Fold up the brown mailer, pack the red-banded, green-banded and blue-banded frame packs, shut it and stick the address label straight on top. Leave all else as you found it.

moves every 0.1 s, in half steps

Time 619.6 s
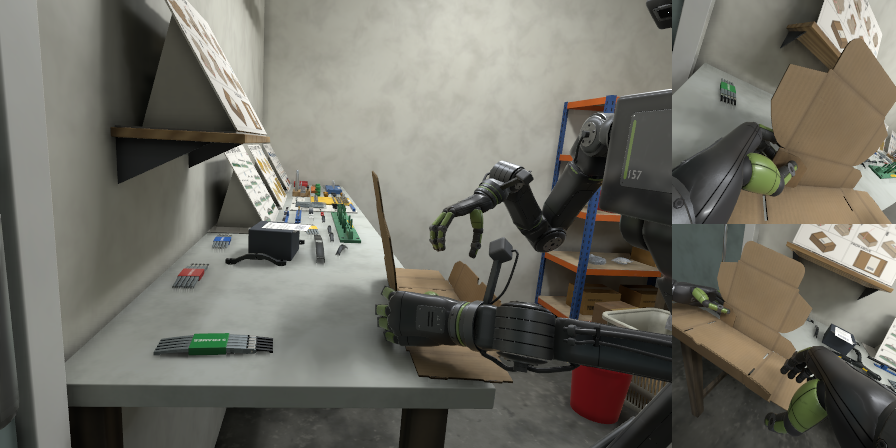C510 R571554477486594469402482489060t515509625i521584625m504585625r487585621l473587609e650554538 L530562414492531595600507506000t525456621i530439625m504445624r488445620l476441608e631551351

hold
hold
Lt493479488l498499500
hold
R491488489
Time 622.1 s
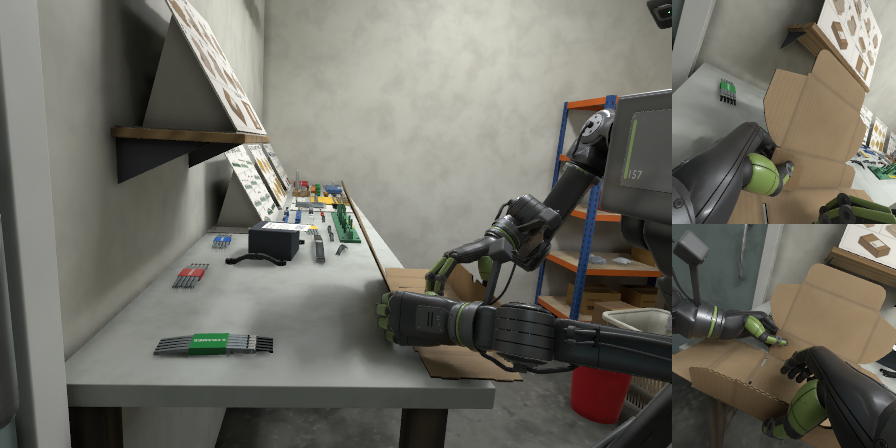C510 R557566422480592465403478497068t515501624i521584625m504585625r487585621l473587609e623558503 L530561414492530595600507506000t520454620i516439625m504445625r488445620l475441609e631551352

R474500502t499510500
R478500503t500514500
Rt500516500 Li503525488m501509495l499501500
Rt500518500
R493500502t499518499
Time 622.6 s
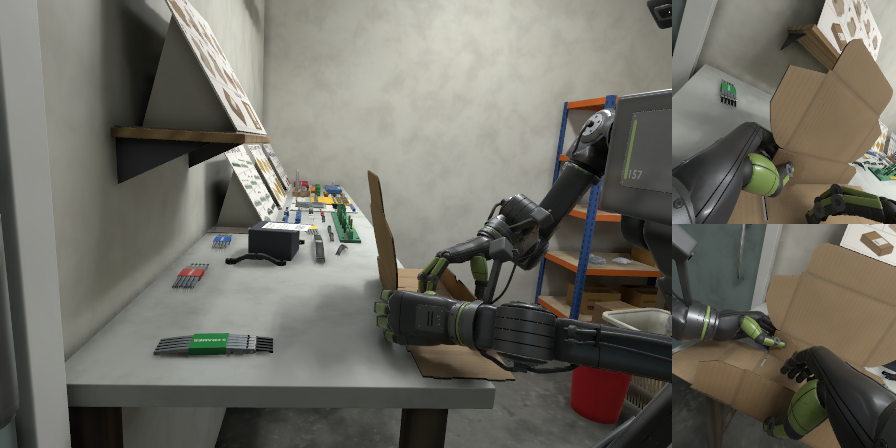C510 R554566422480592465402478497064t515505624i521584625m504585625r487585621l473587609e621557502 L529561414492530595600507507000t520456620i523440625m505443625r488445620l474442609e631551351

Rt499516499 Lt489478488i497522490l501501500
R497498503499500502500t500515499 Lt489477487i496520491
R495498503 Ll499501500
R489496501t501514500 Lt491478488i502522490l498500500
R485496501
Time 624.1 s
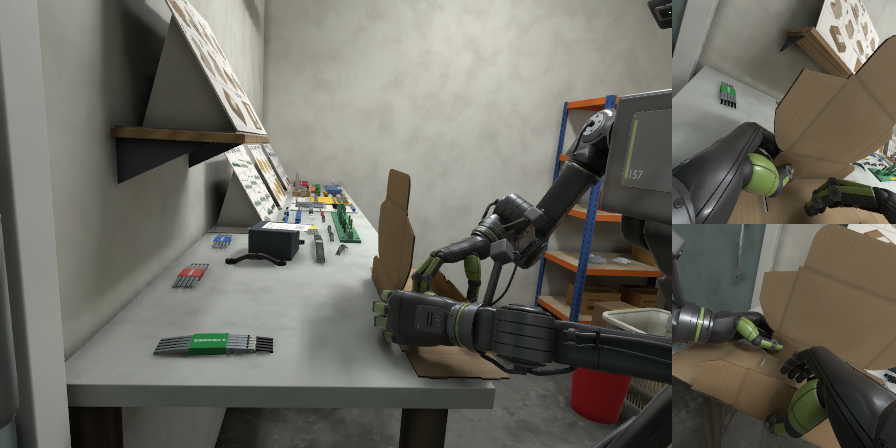C510 R552566422481592465402478497062t514507624i521584625m504585625r487585621l473587609e619556502 L529561414491529595599509507000t518456621i522441625m506441625r488441621l474442609e631551352

Rt504519499
hold
Rt504520499 L509532505
Rt505520498 L509536505
R498498499 L509538505
R504498499t505520498
R506496500
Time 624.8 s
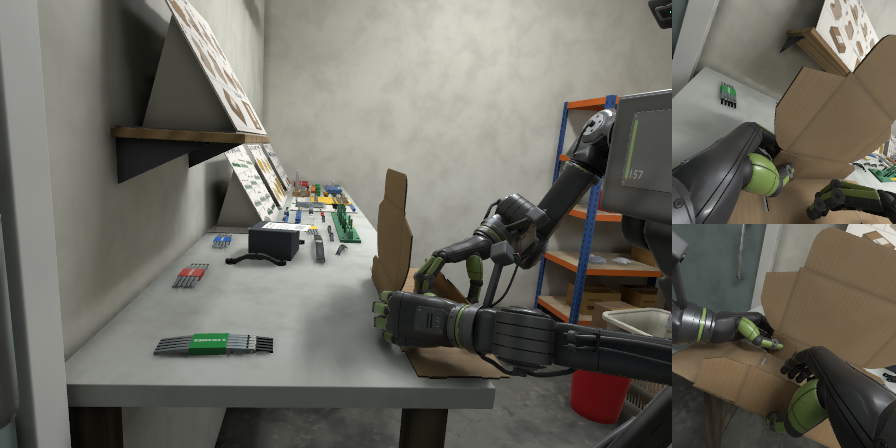C510 R553566422480592465403478497057t515512624i521584625m504585625r487585621l473587609e620557502 L529561413490529595599510507000t519456621i522440625m506441625r488441621l475442609e631551353

R508496501
R509496499t504512499
R509496499t504509499
R506496500t503506500
Rt503503500
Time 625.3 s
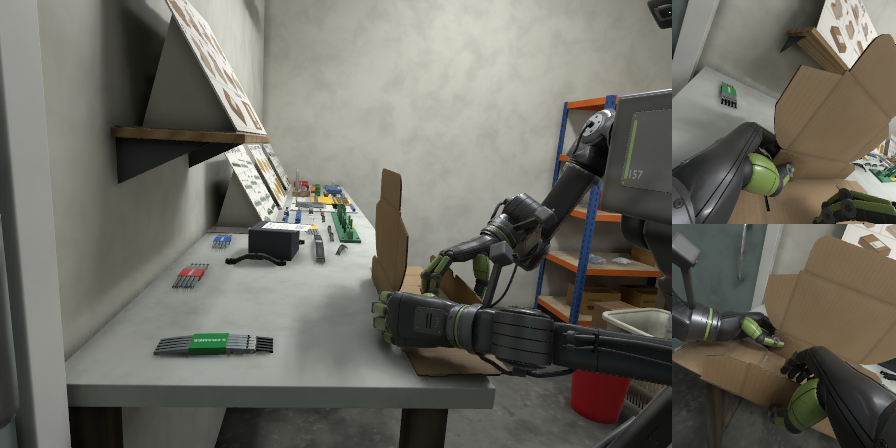C510 R556565422480592465403477497049t517520624i521584625m504585625r487585621l473587609e622558503 L528561413490529595599510507000t520455621i522440625m506441625r488441621l476443609e631551353

Rt502500500
Rt501498500
Rt501497500
Rt500496501
Rt500496501
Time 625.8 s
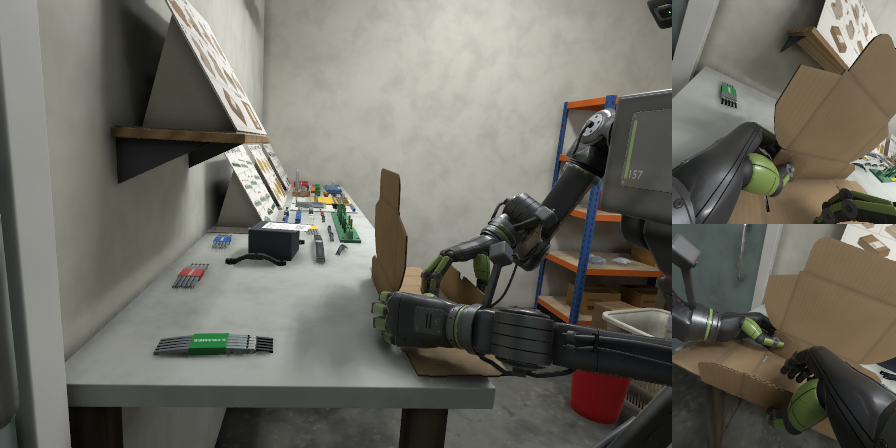C510 R556565422480591465403477497054t517515624i521584625m504585625r487585621l473587609e622558503 L528562413490529595599510507000t520455621i522440625m506441625r488442620l476443609e631551353

Rt499496500
Rt499497500
Rt498497500
Rt498498500
hold
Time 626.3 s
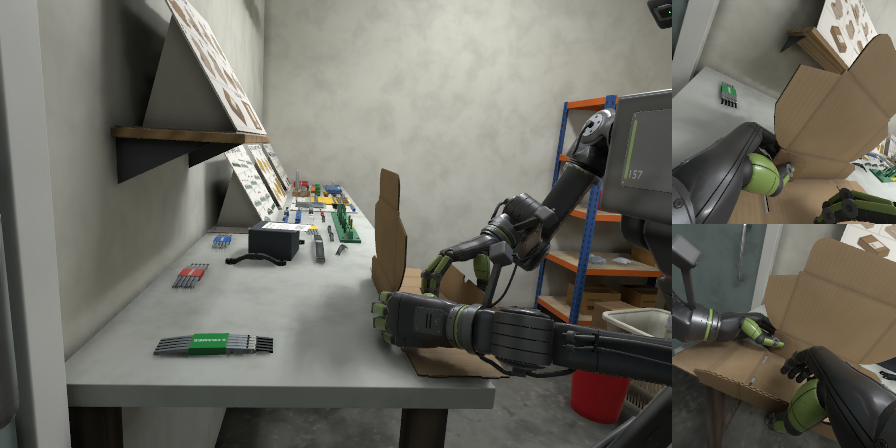C510 R556565422480591465403477497059t515510625i521584625m504585625r487585621l473587609e622558503 L528562413490529595599510507000t520455621i522440625m506441625r488442620l476443609e631551353

R506490506500498500500
R522466522500492500500
R530442542500490500500e489490540
R522432556e481484544
R507436568
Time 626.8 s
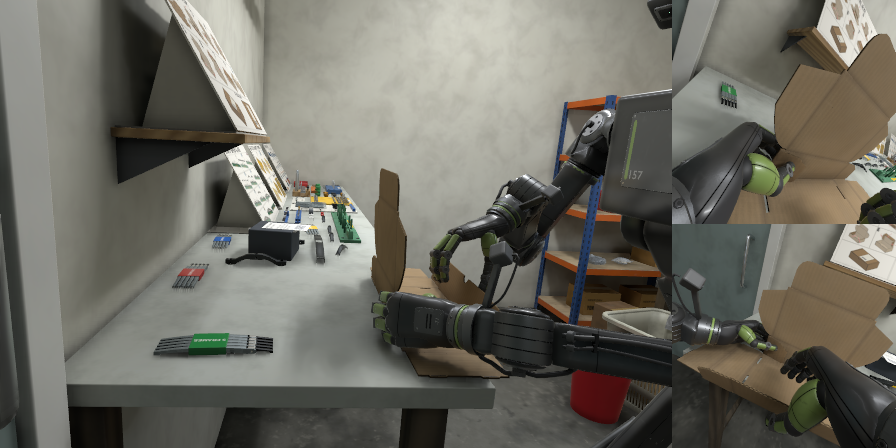C510 R561555429481591464403477493060t515510625i521584625m504585625r487585621l473587609e620556510 L528562413490529595599510507000t521455620i522439625m506441625r488442620l476443609e631552353

R501458585
R505482599
R512494605501500496500
R520500599502500494500
R532508593506502489500e543470588
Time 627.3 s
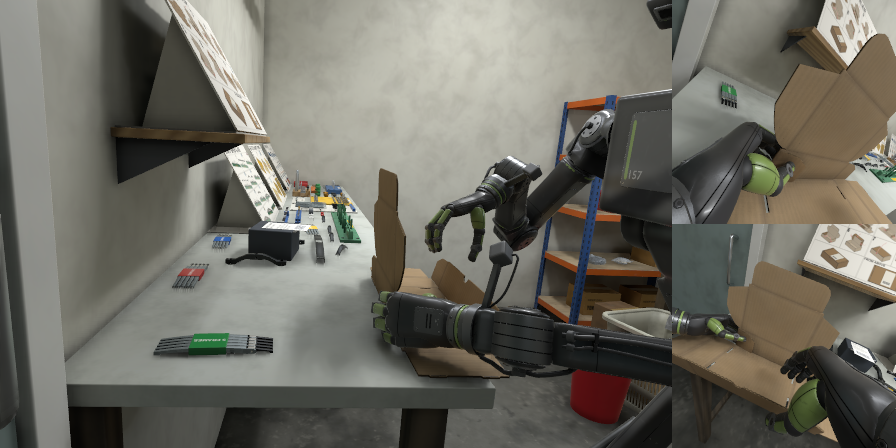C510 R564549455483592464403479492060t515510625i521584625m504585625r487585621l473587609e627551531 L528562413490529595599510507000t521455620i522439625m506441625r488442620l476443609e631552353

R543516588508504484500e546466583
R547520587508506482500e554462579
R543518573508506484500
R526510542
R507504511501500496500
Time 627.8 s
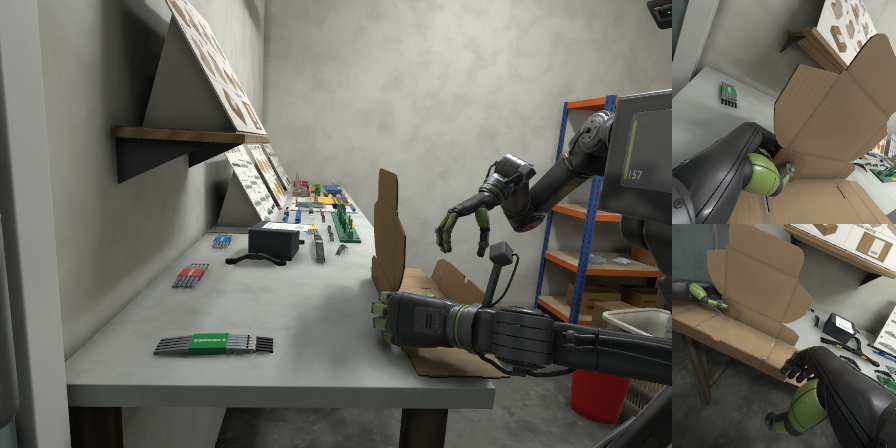C510 R575554475494595470400492496060t515510625i521584625m504585625r487585621l473587609e640542549 L528562413490530595599510507000t521455620i522439625m506441625r488442620l476443609e631552353

R498500499 L511534504
hold
hold
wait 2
R498500499
R496500499
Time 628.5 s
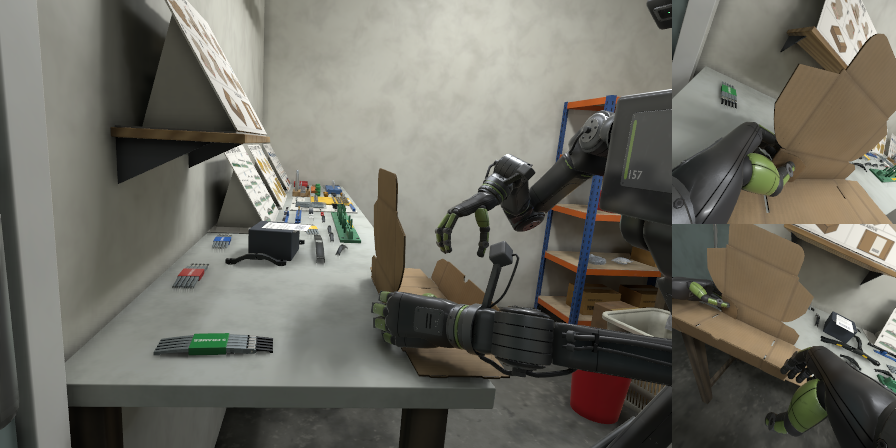C510 R575554475494595470400493495060t515510625i521584625m504585625r487585621l473587609e639542550 L528562413490529595599510507000t521455620i522439625m506441625r488442620l476443609e631552353

hold
hold
R498526499499500508500
R498552499500500519500
R497562501499500523500
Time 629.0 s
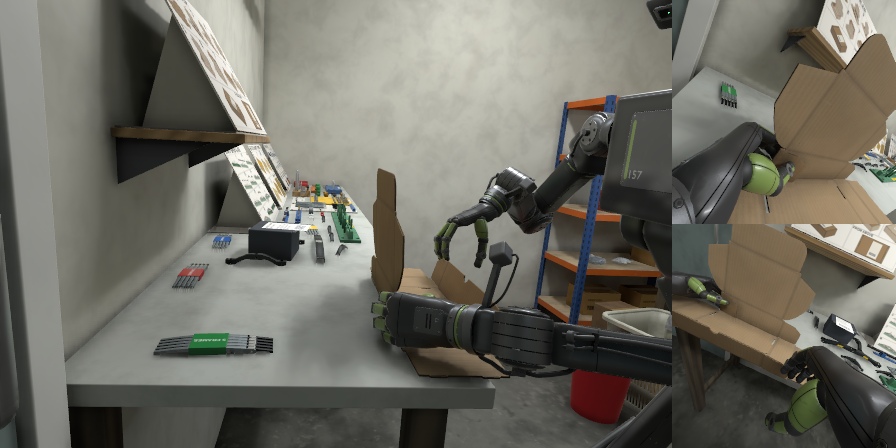C510 R574561475486594470401484495060t515510625i521584625m504585625r487585621l473587609e646543550 L528562413490529595599510507000t521455620i522439625m506441625r488442620l476443608e631552353

R496556501499500523500
R488542498499500516500
R474526496499500510500
R456506494500500500500
R445490488501500492500
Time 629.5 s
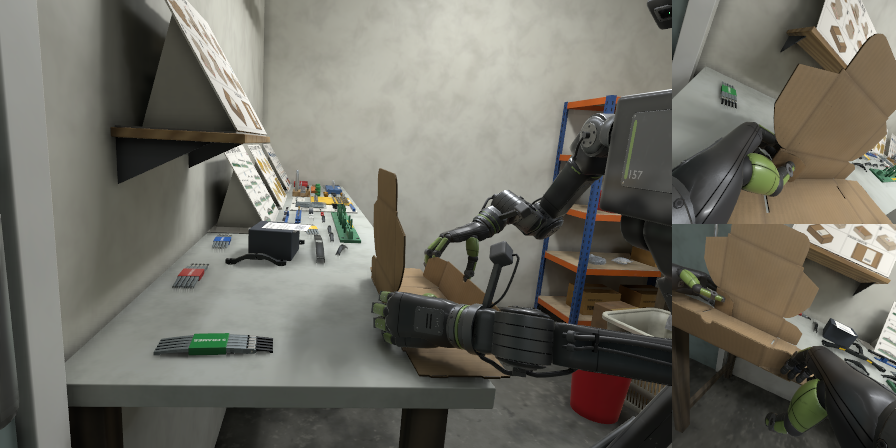C510 R567568474478593469403475495059t515510625i521583625m504584625r487585621l473587609e652546548 L528562413490529595599510507000t521455620i522439625m506441625r488442620l476443609e631552353

R444484477501500485500
R452486467502500482500i500502500
R466484455501500479500
R482482448501500479500
R497482444502500480500
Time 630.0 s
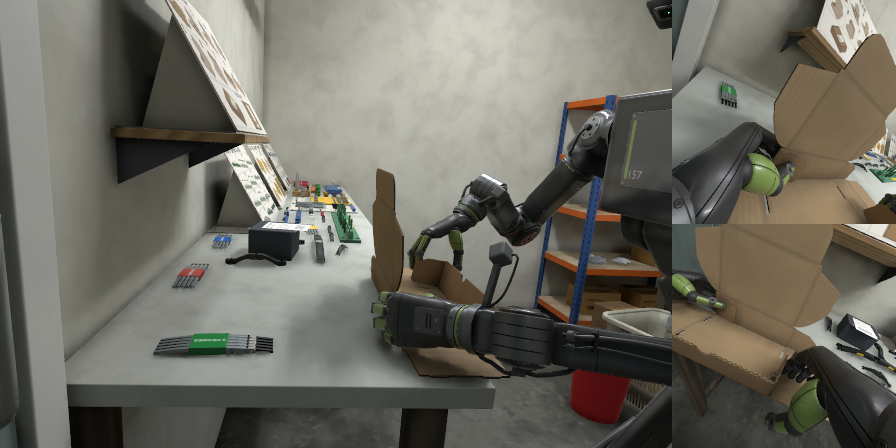C510 R558564464495595470400493495059t515510625i520584625m504584625r487585621l473587609e631550536 L528562413490529595599510507000t521455620i522439625m506441625r488442620l476444608e631552353

R509482448502500482500i501502500
R508488469
R504494489499500496500
hold
hold
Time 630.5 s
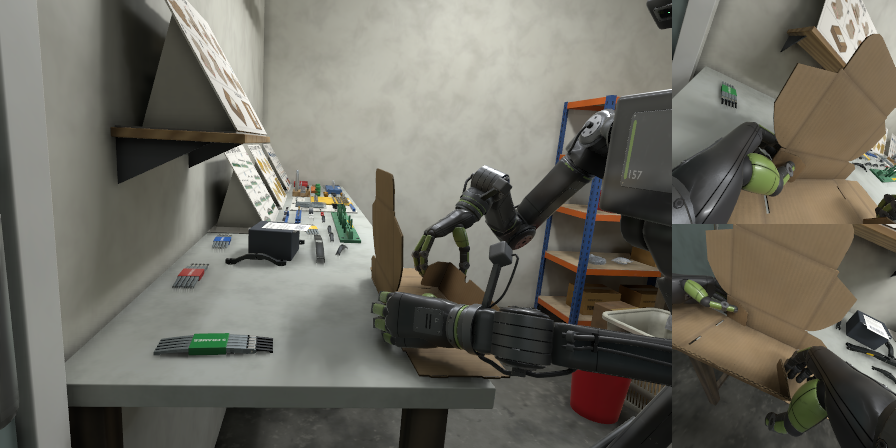C510 R560562458502596471400500495060t515510625i521585625m504584625r487585621l473587609e624551529 L528562413490529595599510507000t521455620i522439625m506441625r488442620l476444608e631552353

R501500496t500504500m500495500r500495500l500495500
R503500491501500498500
R506498489500500494500m500495500r500495500l500495500
R504498493t500504500m500495500r500495500l500495500
R501498496501500498500t500504500m500495500r500495500l500495500
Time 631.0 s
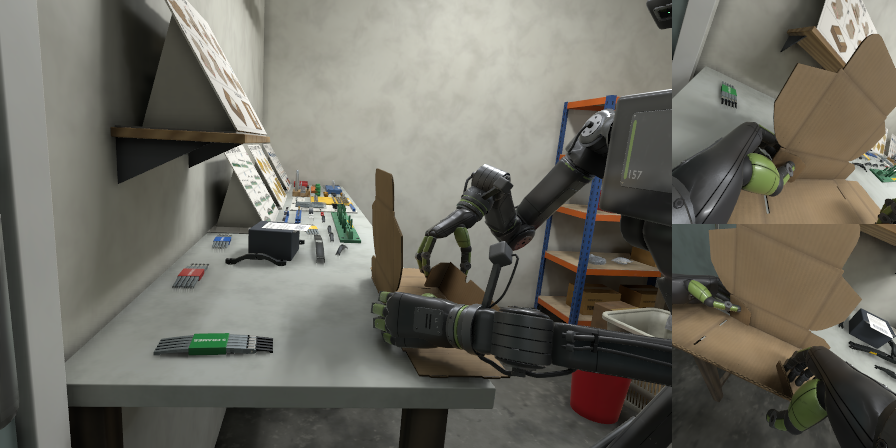C510 R561562456504596471400503496051t515515625i521585625m504577625r488577622l473579609e623551527 L528562413490529595599510507000t521454620i522439625m506441625r488442620l476444608e631552353

R499500497t500504500m500495500r500495500l500495500
R495502496501500498500t500504500m500495500r500495500l500495500
R494502498499500496500t500504500m500495500r500495500l500495500
R492502499t500504500m500495500r500495500l500495500
R492500499t500505500m500495500r500495500l500495500
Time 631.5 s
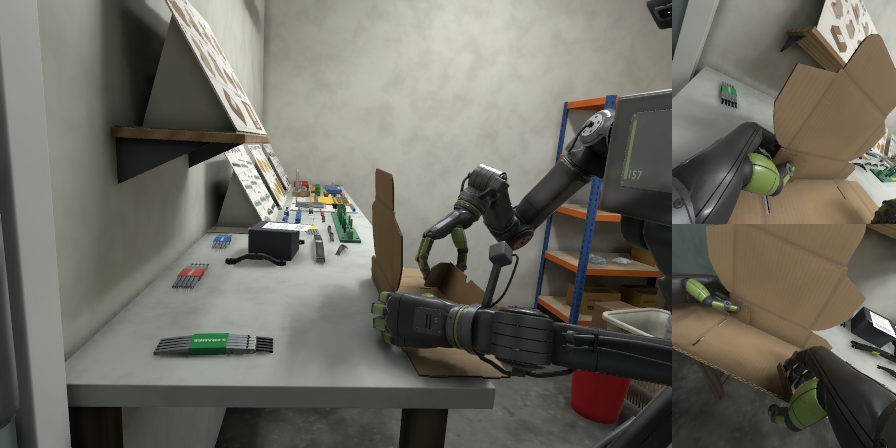C510 R559563456506595471400505496041t515521625i521585625m504569625r488569622l473571609e622551526 L528562413490529595599510507000t521454620i522439625m506441625r488442620l476444608e631552353

R490500499501500498500t500505500m500495500r500495500l500495500
R490502499501500496500t500505500m500495500r500495500l500495500
R490502499t500506500m500501500r500495500l500495500
R492502497t500507498i499496500m500499499r500505500l500505500
R497502495504500501500t501516495i499490500m500496498
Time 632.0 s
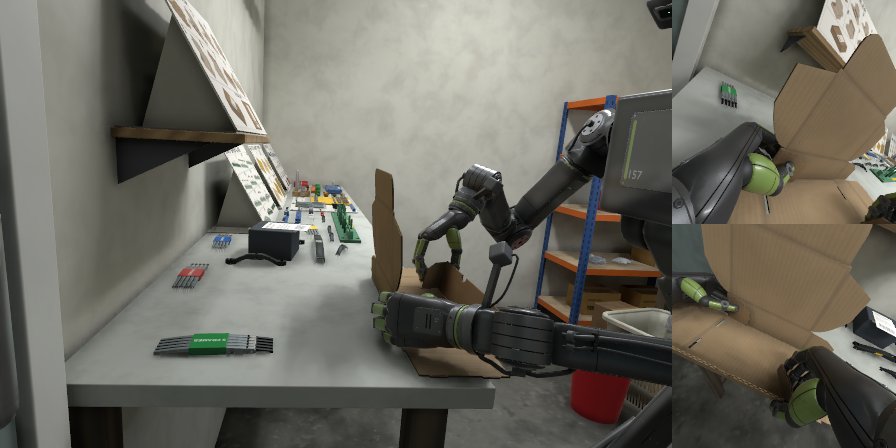C510 R557563455508596472400507496032t515527624i521584625m504566625r488567622l473568609e620550525 L528562413490529595599510507000t521454620i522439625m506441625r488442620l476444608e631552353

R503500492507500504500t501517494i500489499m500495498
R503500491507498504500t502516495i500492499m500495498
R503500491507498504500t502514495i500494499m500494498
R503500491508500503500t504513495i500494499m501493497e491496497
R503500492506500502500t504514494i500493499m501492497
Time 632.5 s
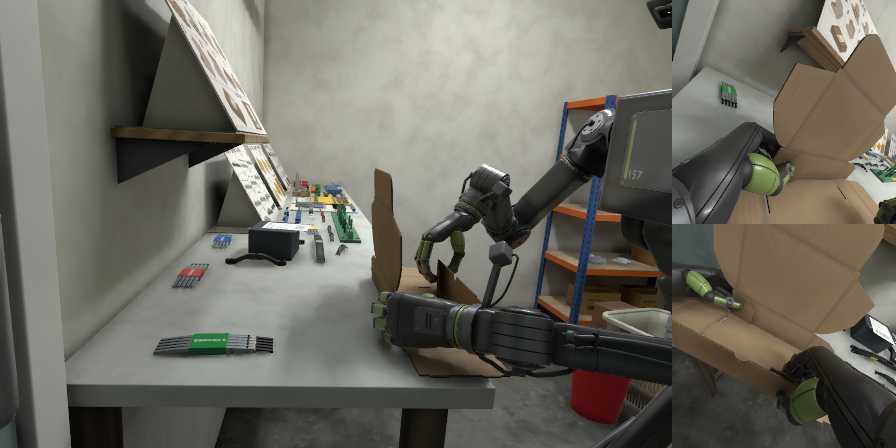C510 R558564454505598478400504495008t514542619i521570624m504560623r488570622l473572609e618550523 L528562413490530595599510507000t521454620i522439625m506441625r488442620l476444608e631552353

R501498496t504515494i500493499m500493497
Rt504515493i500494499m500493497
Rt504513494
Rt505518493i500492498m501485495r500493500l500494500
Rt505519492i500491497m501484494l500493500
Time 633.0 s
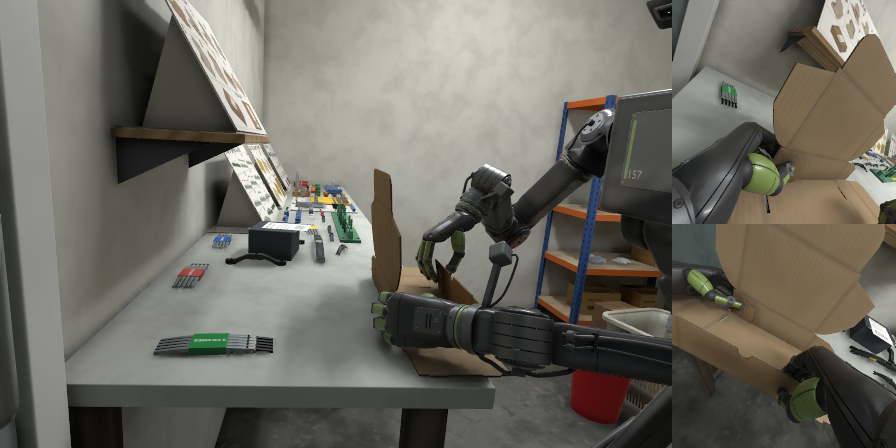C510 R559564454505598479400504495001t515545620i521563623m505559624r487566622l473568609e618550523 L528562413490530595599510507000t521454620i522439625m506441625r488442620l476444608e631551353

Rm501483493r500494500l500494500
Rt505522490i499491497m500482492r500496500l500496500
R499500497m499482492r500497500
Rt503517492i500493498m500487494
Rt502506497i501498499m503495497r500501500l500501500
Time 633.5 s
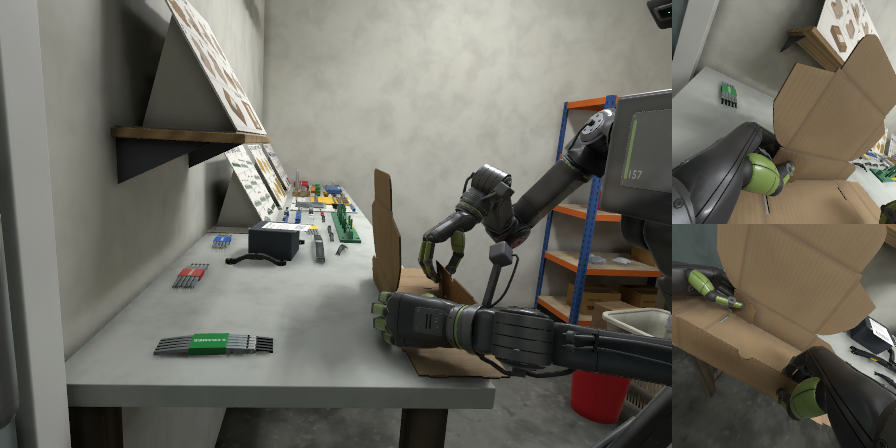C510 R559564453505598479400504495001t514544621i521562623m504558625r487561622l473563609e618550523 L528562413490529595599510507000t521454620i522439625m506441625r488442620l477444608e631551353

Rt501499499i501501500m504502499r500503500l500503500
Rt501497499i500504500m502503499r500506500l500505500
Rt501496500i500505500m501505500r500507500l500506500
Rt501477502i500519502m500518500r500516500l500515500
Rt501458502i500531503m499530500r500522500l499525499
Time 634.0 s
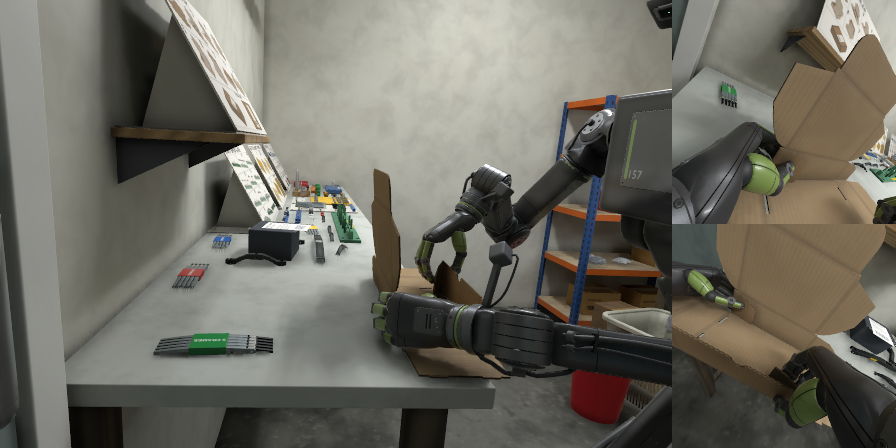C510 R559564453505598479400504495032t515527623i521577625m506572625r487575622l473577610e618550523 L528562413490529595599510507000t521454620i522439625m506441625r488442620l477444608e631551353

Rt501459500m499525500r500518500l500521498
Rt500481500i500516499m498514500r500513500
Rt499498500i500505499l500503499
Rt499504501i500501499
Ri500496500
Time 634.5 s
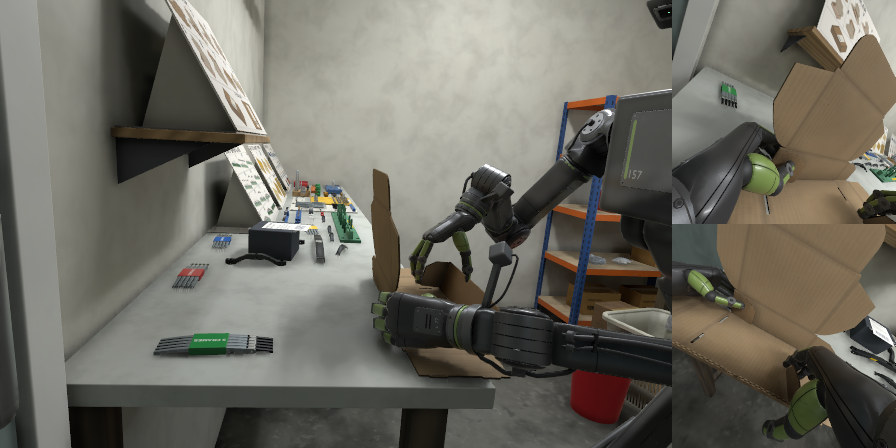C510 R559564453505598479400504495079t515501624i521598625m504592625r487592622l472594607e618550523 L528562413490529595599510507000t521454620i522439625m506441625r488442620l477444608e631551353

Ri500494500
Ri500495500
hold
hold
R500494500
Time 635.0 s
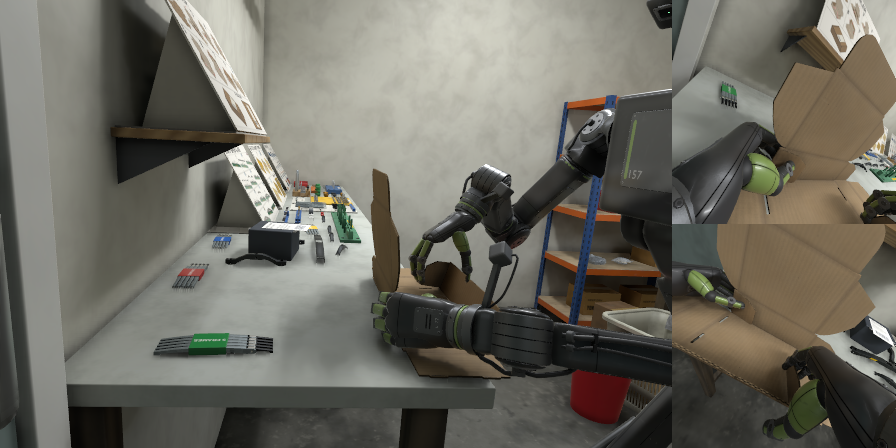C510 R559564453505598479400504495076t515501624i521593625m504592625r487592622l472594607e618550523 L528562413490529595599510507000t521454620i522439625m506441625r488442620l477444608e631551353

R501472503i500499500
R501448503
R499436502
R496438507497502501500
R484452530487500502500
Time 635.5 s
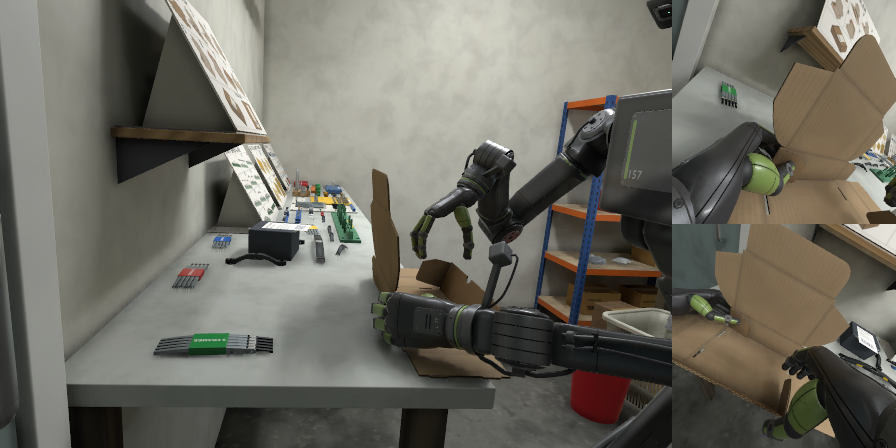C510 R558550455504597477400503496076t515501624i521592625m504592625r487592622l472594607e612547521 L528562413490529595599510507000t521454620i522438625m506441625r488443620l477444608e631551353

R471468556475500504500
R459480573468500506500
R453490577466498508500
R444500572466498508500
R436506565463498509500
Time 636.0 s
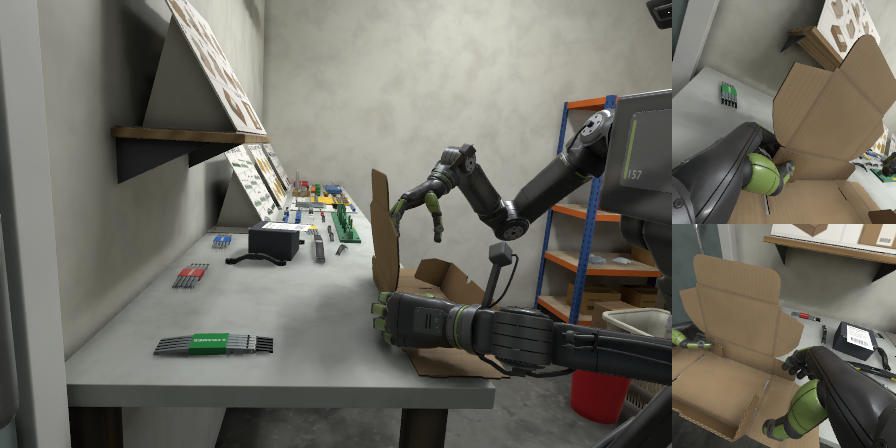C510 R545546472499586449400495494076t515501624i521592625m504592625r487592622l472594607e622546535 L528562413490530595599510507000t521454620i522438625m506441625r488443620l477444608e631551353

R428514558463498509500
R423520555465498510500
R419522547465498510500
R417522536463498509500
R410520517466496508500
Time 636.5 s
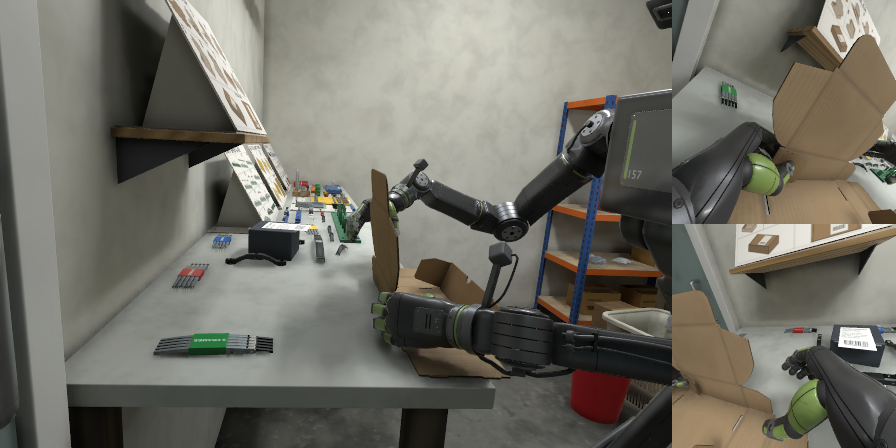C510 R523551484494563423401485495076t515501624i521592625m504592625r487592622l472594607e622547534 L528562413490530595599510507000t521454620i522438625m506441625r488443620l477444608e631551353

R408520499468496508500
R417524483470496507500
R437528469475496506500
R470524450
R497518438497500501500
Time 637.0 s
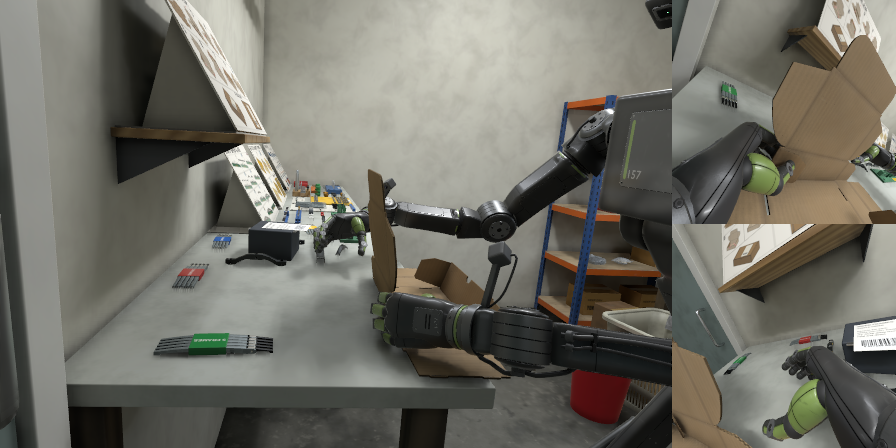C510 R507557477494546411402479496076t515501624i521592625m504592625r487592622l472594607e608544519 L528562413490530595599509507000t522453620i522438625m506441625r488443620l477445608e631551353

R517512442501500498500
R526508452499500496500
R535506471502500488500
R542506487502500480500
R546508488500500475500
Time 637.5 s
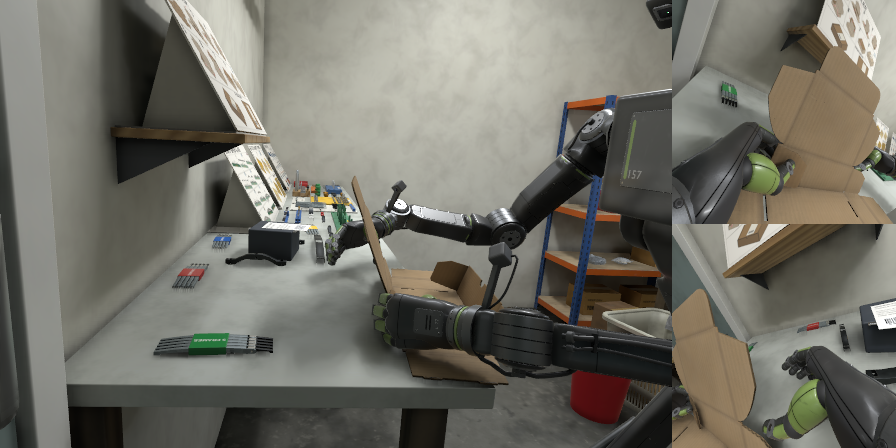C510 R515559468499547412401490496076t515501624i521592625m504592625r487592622l472594607e614549519 L528562413491530595599510507000t523453619i522437626m505443625r488443620l479444608e631551353

R544510481499500472500
R534508467492498472500
R523506461487500475500t501499500
R514502471490500484500t503498500
Rt504497500
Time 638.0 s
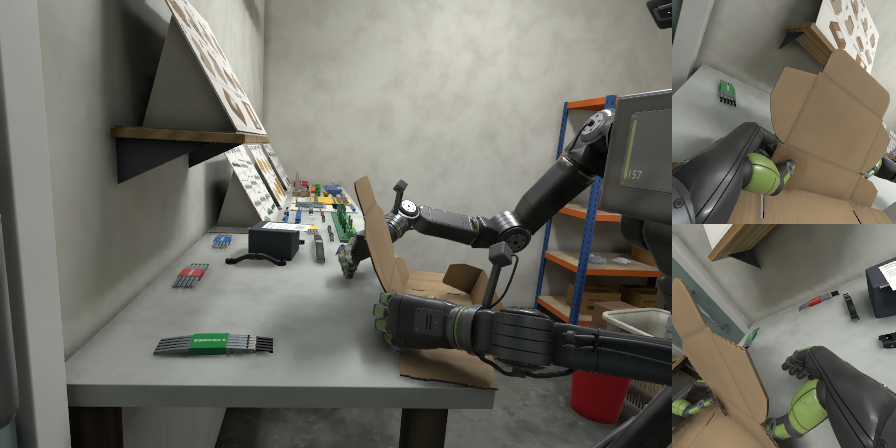C510 R522561461508540409401510496073t512504624i521592625m504592625r487592622l472594607e617551519 L529562414493531595599509505000t523453620i522437626m505443625r488443620l479443608e630551352

R501498496t505495500
hold
Rt506494500
R501496496t504502500i500493500m500495500r500496500l500496502
R505498491496500499500t503503500
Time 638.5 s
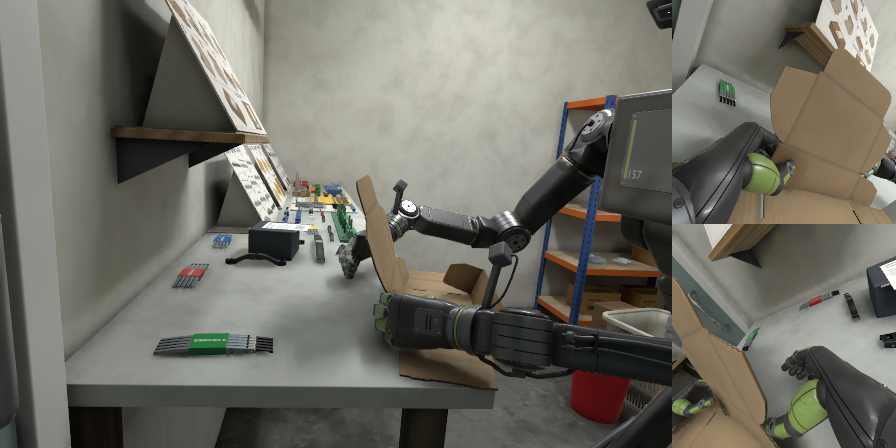C510 R523561461508540409401510496068t513506625i521588625m504590625r487590622l472592608e617551519 L529562414493531595599509504000t523453620i522437626m505443625r488443620l479443608e630551352

R507498485492500499500t502503500i500494500m500495500r500496500l500496501
R509500484492502499500t501503500i500494500m500495500r500496500l500494501
R509502484492502499500t502503500i500494500m500495500r500496500l500494500
R509500486t501503500i500494500m500495500r500496500l500495500
R509498490496500499500t501503500i500495500m500495500r500495500l500496500
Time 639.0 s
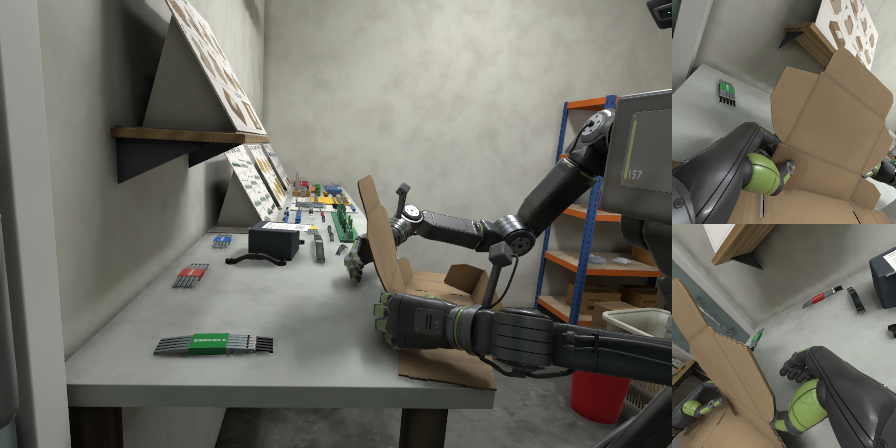C510 R525561458508534406401511496050t513515624i521579625m504582625r487584622l473583609e619553517 L529562414493531595599509504000t523453620i522437626m505443625r488443620l479443608e630551352

R509498492t501503500i500495500m500495500r500495500l500495500
R508500494499500497500t502503500i500495500m500495500r500495500l500495500
R508500494t502503500i500496500m500495500r500495500l500495500
R508498494499502497500t502503500i500496500m500495500r500495500l500495500
R509498492t501502500i500496500m500495500r500494500l500495500
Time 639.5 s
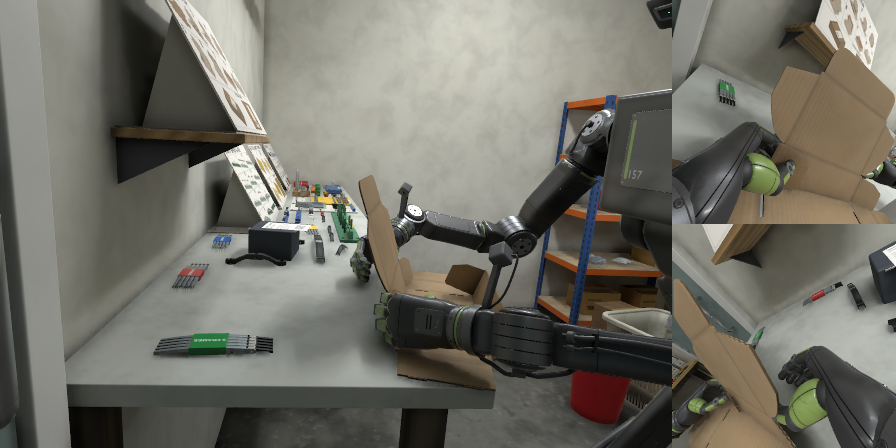C510 R527560458509532406401513496033t514525624i521572625m504574625r487576622l473575609e620554517 L529562414493531595600509504000t523454620i522438626m505443625r488443620l479443608e630551352

R507498492499500497500t501502500i500496500m500495500r500494500l500495500
R504498489t501501501i500496500m500495500r500494500l500495500
R501498484t501501501i500496500m500495500r500494500l500495500
R499498478501502498500t502502501i500496500m500495500r500494500l500495500
R497498478499502497500t502503500i500496500m500495500r500494500l500495500
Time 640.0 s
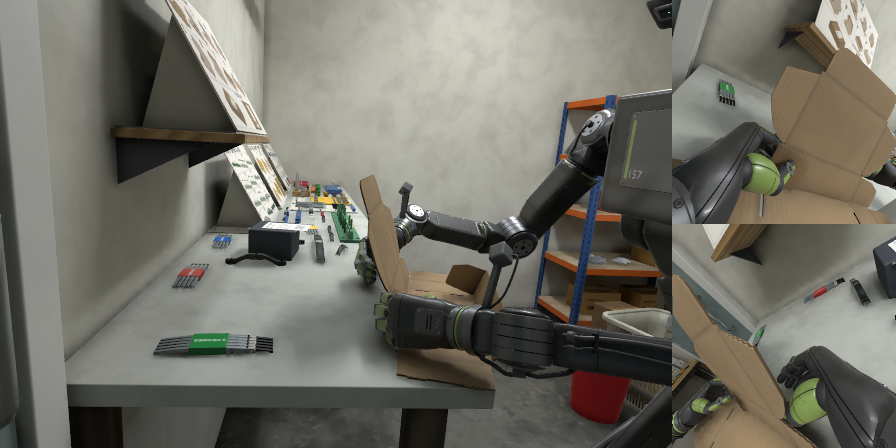C510 R527560455509532406401515495019t514532624i521565625m504566625r488566622l473567609e620554516 L529562414493530595600509504000t523454620i522438626m505443625r488443620l479443608e630551352

R497498478t502503500i500496500m500495500r500494500l500495500
R498498480499500497500t501503500i500496500m500495500r500494500l500495500
R498498480i500496500m500495500r500494499l500495500
R497498482501502498500t501502501i500496500m500495500r500494499l500495500
R498498487t501502501i500496500m500495500r500494500l500495500
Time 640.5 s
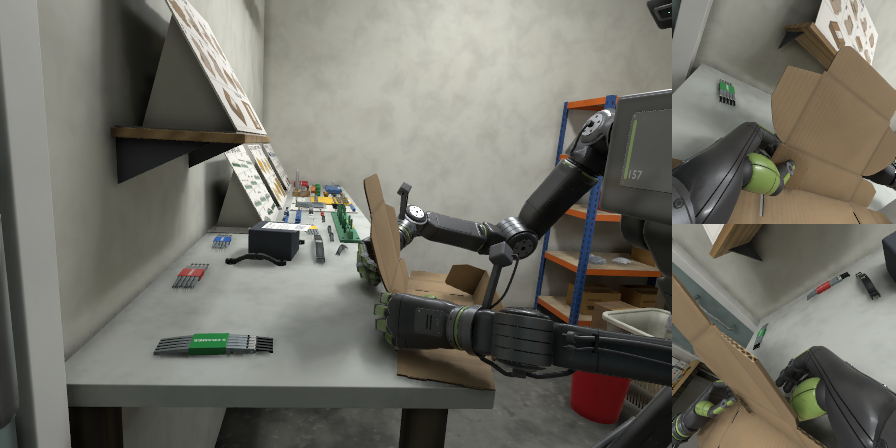C510 R526560450510530405402518495006t514537624i521559625m504558625r487556621l473559609e619554514 L529562414493530595600509504000t523454620i522438626m505443625r488443620l479443608e630551352

Rt501503500i500496500m500495500l500495500
Rt501504500i500495500m500495500r500496500l500495500
Rt500504500i500495500m500495500r500497500
R499500497t500503500i500495500
Rt501504499i500497499m500498499
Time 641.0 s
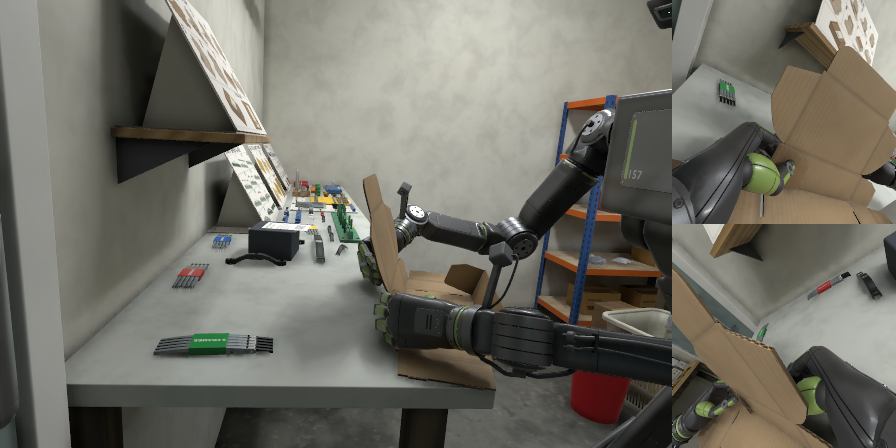C510 R526560450510530405402518496000t515542624i521553626m504551626r487551622l473553609e619554513 L529562414493530595599509505000t523453620i522438626m505443625r488443620l479443608e630551352

Rt502517493i499490496m500495497
Rt503522491i499488495m500494497
Rt502512496i499493498m500496499
Rt501501500i499497499m501499500
Rt501500500i500497499m501499500
Rt501501499
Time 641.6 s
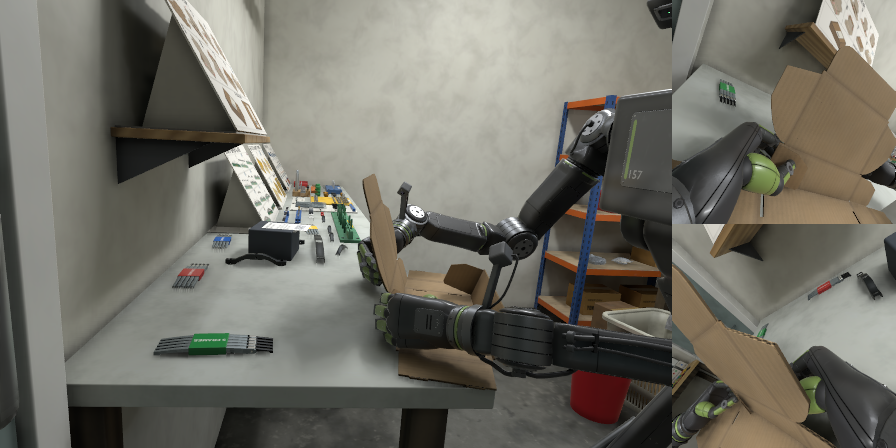C510 R526560450510530405402517496000t515544624i521553626m504550626r487551622l473553609e619554513 L529562414493530595599509505000t523453620i522438626m505443625r488443620l479443608e630551352

hold
hold
R487498525501500504500t500498500i500502500m500503500r500504501l499504501
R476496553501498509500t499479503i501519503m499517503r499519503l497515503
R474492567504498512500t500458502i501534503m499536503r499540502l497537499
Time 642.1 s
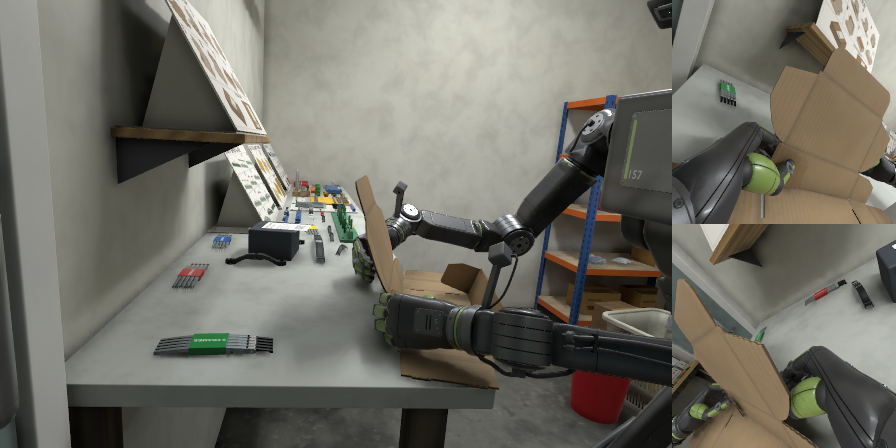C510 R523559457509532406401513495017t514531626i523565628m504562628r487564624l470564612e617552515 L529562414492531595599509505000t523453619i522437626m505443625r488443620l480445608e630551353

R478490566508498513500t500456499i499540499m500537500r500540499l500538495
R489484570516498514500i498527497l502523495
R498476575524500516500t500483497i498513497m501516497r501512497l503511496
R506472576530500518500t500490498m500509498l501505498
R515472570532500519500t500497500i500501499
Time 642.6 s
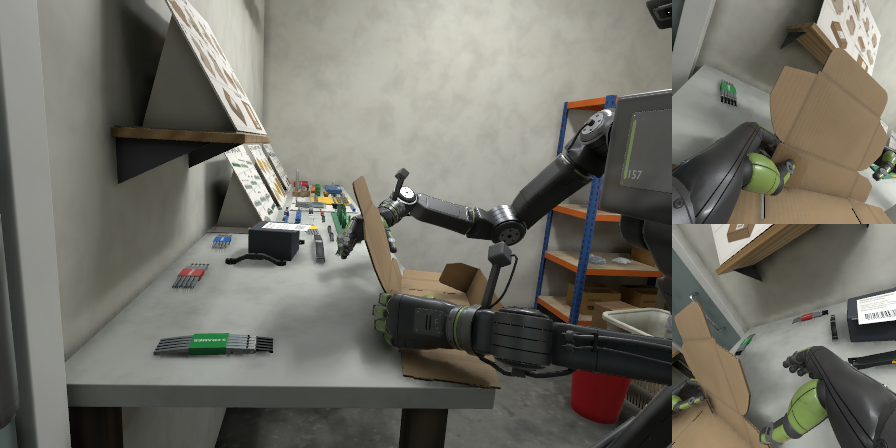C510 R522555477504551414400499495091t515492624i521599626m504598625r487599622l472598606e617548526 L529563414492531595599509506000t523453619i522437626m505443625r488443620l480445608e630551352

R530468556534498518500t500501501l500502499
R548468535534498513500
R573466509533498509500
R592466490534496507500t500501500
R599466480534496507500
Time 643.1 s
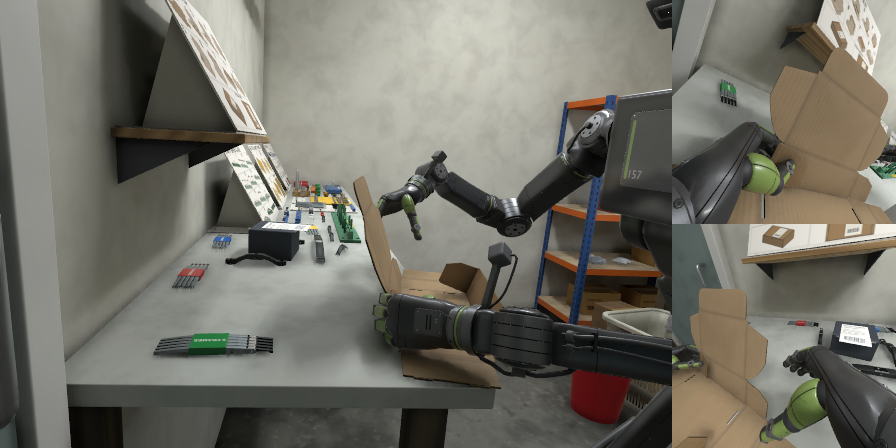C510 R540547483498576435401490491090t515494625i521599625m504599625r487600622l472600605e627544541 L529563414492531595599509506000t523453619i521437626m505443625r488443620l480445608e630551352

R598468471532496506500e534492530
R586478457526496504500
R573488440523498501500
R554498419519498500500
R540506404515498501500
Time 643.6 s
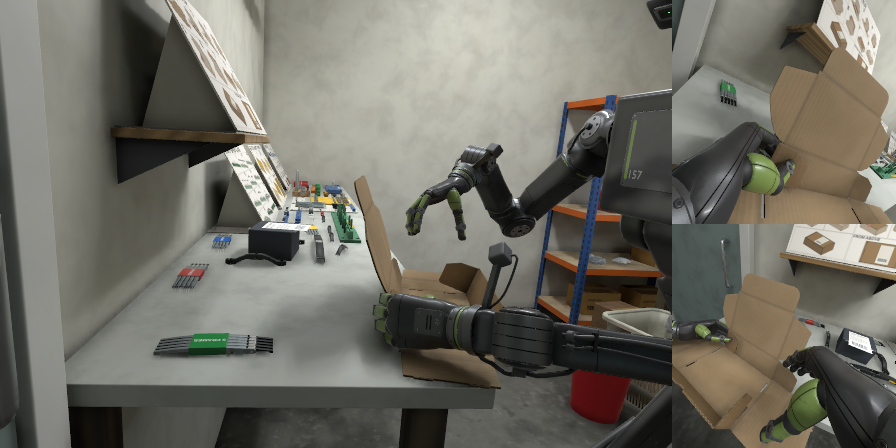C510 R559544468497588453401490487090t515494625i521599625m504599625r487600622l472600605e630545542 L529562414492531595599509506000t523453619i521437626m505443625r488443620l480445608e630551353

R534512397513500500500
R535512396512500502500
R534512397512500502500
R531516401511500499500
R520530427508500501500
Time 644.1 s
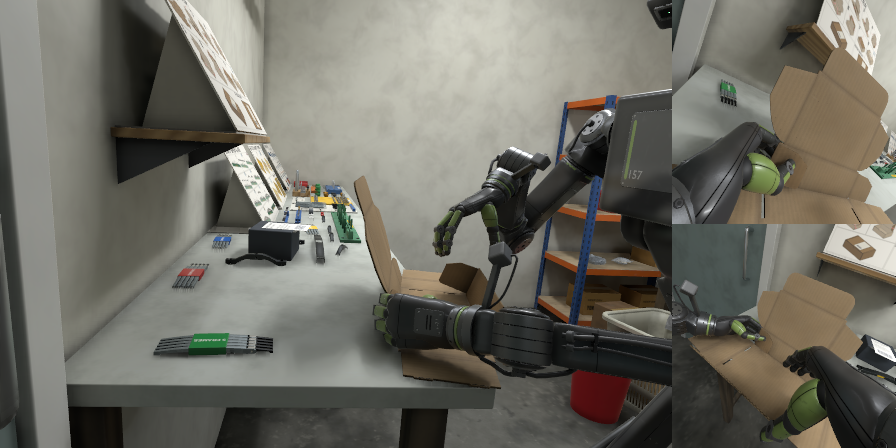C510 R568548441496593463401490486090t515494625i521599625m504599625r487600622l472600605e619552520 L529563414492530595599509506000t523453619i521437626m505443625r488443620l480445608e630551353

R508546456
R499560483
R494568494
R487564500
R482550503500500500500
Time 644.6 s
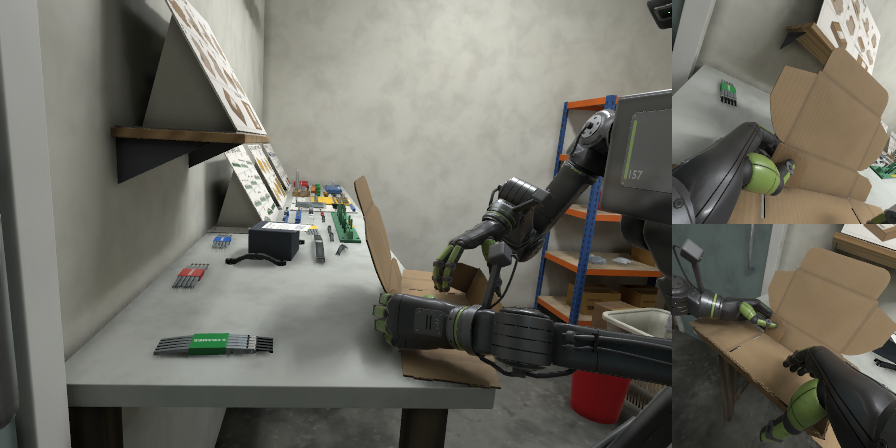C510 R567564437496593464401490486090t515494625i521599625m504599625r487600622l472600605e626556518 L529563414492531595599509506000t523453619i521437626m505443625r488443620l480445608e630551353

R475528506500498500500
R470510509500496500500
R470500515500490500500
R472502520502484501500t500501500
R473500523500482500500
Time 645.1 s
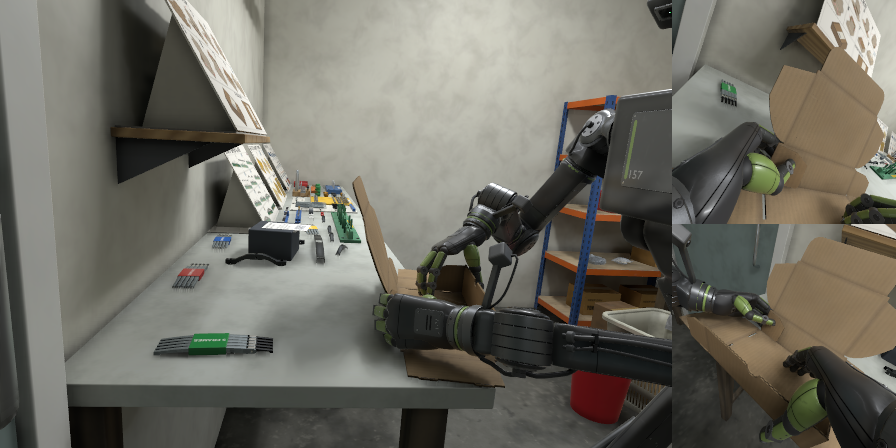C510 R560567440499594465403490477090t515494624i521599625m504599625r487600622l472600605e623553522 L529563414491530595599509506000t523452619i521437626m505443625r488443620l480445607e631551353

R472498522500480500500
R472498520500480500500t499501500
R473500518500482500500
R477504513499486497500
R482510509502488494500
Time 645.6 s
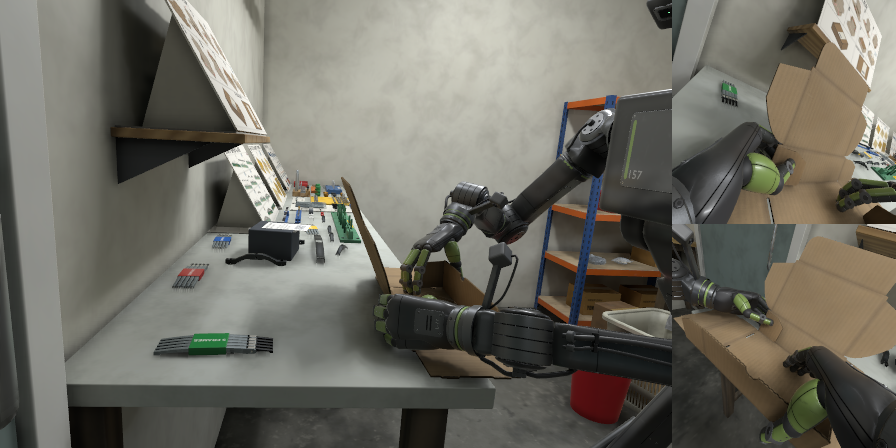C510 R554567445505594465408491462091t515493624i521599625m504599625r487600622l472600605e619548529 L529563414490531595599509507000t523452619i521437626m505444625r488443620l481445607e631551353

R489516503503494491500
R494520500504498489500t499503501
R496516499503500491500t499504501
Rt499506501
R497518497t499507502
